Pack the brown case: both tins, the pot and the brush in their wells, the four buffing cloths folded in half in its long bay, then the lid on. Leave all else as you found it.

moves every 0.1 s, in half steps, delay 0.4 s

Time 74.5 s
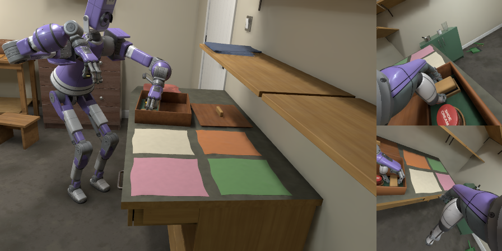C522 R402586591500600500577500436096t515488623i521606624m504606625r487607622e313567604 L465630617483597485494514599029t514476624i524432625m506432625r490457556e465593721

Lt500501500i500499500m500499500
Lt500501500i500499500m500499500
L498500499t500502500i500498500m500498500
Lt500502500i500498500m500497500
hold
L500500500
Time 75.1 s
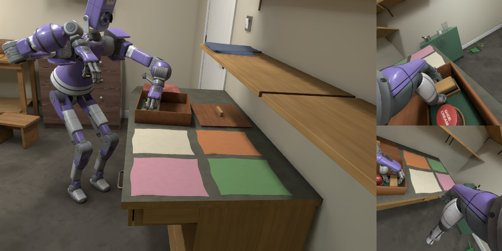C522 R402586591500600500577500436096t515488623i521606624m504606625r487607622e313567604 L465630617483597485494514599032t514478625i524430625m506431626r490457556e465592721

Lm500497500
hold
Lm500498499
hold
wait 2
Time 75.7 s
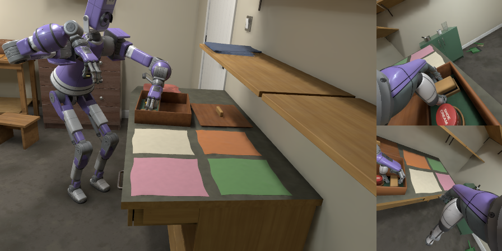C522 R402586591500600500577500436096t515488623i521606624m504606625r487607622e313567604 L465630617483598485494514599036t514480624i524428625m506428625r490457556e465592721

L500498500
L500490500
L500480500m500499501
L502464501m500501501
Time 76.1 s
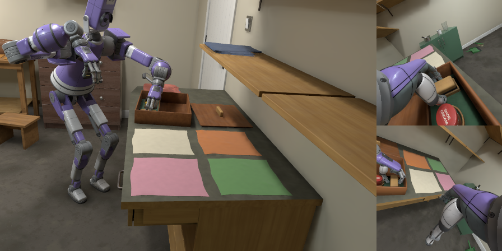C522 R402586591500600500577500436096t515488623i521606624m504606625r487607622e313567604 L465630617483598485494514599037t514480624i524428625m506428624r490457556e465592721

L503452503t500501500i500499500
L503442505m500501500r500501502
L502436508502496500500t501501500m500499500r500501505
L498438511503486497500t501500500i500499500r500501505
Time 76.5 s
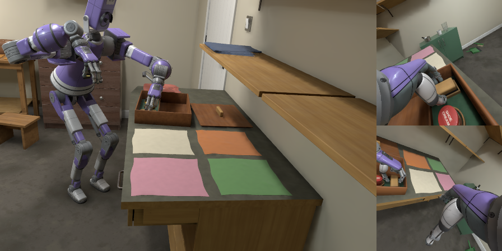C522 R402586591500600500577500436096t515488623i521606624m504606625r487607622e313567604 L465628617483598485494514599037t514480624i524428625m506427625r490457556e465591721

L497444513505478495500r500501505
L499456515507474494500r500501505e510456508
L499464513509472494500r500501504e505462505
L498474511509476494500r500501503e501470496
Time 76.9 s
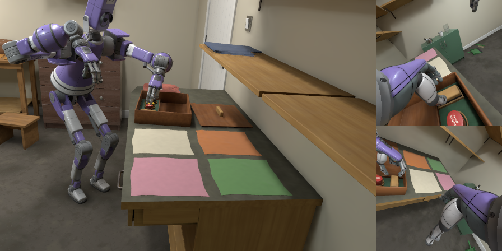C522 R402586591500600500577500436096t515488623i521606624m504606625r487607622e313567604 L465614618484598486491513599038t514481624i524427625m506427625r490458559e466586721

L497484507505482497500
L499490506503488497500
L499496504504492499500
L500498502
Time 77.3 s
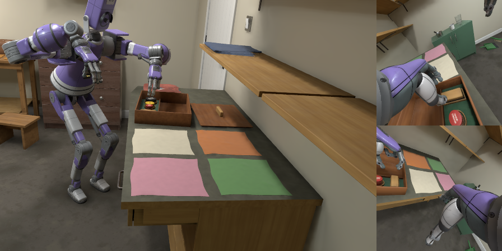C522 R402585591500600500577500436096t515488623i521606624m504606625r487607622e313567604 L465605621491599488473509596039t515480624i524426626m506427625r490459565e468578723

hold
hold
hold
B501498502
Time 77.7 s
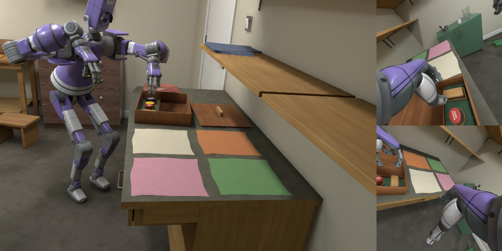C522 R402586591500600500577500436096t515488623i521606624m504606625r487607622e313567604 L465603622494599490465507594039t515480624i524426626m506427625r490460566e468575723

B502495505
L500500498 B503492508
B504489509
B505486512
B506484514
